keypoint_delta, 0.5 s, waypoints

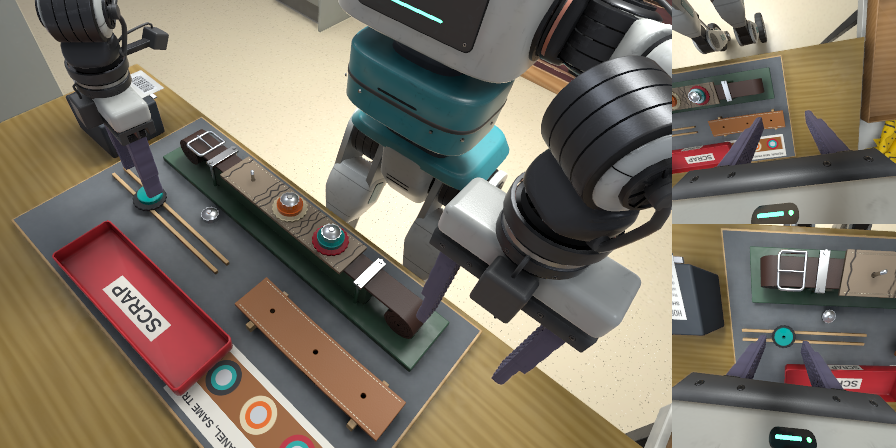R -269 525 481, 0 100 0, 67 0 -75, 65. L 156 401 173, 0 100 0, 74 0 -67, 78. Base. Camera 602, 6 79 60, 100 -7 0

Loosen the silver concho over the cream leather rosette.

R541447490537500491465500510 L500500500 B500500500
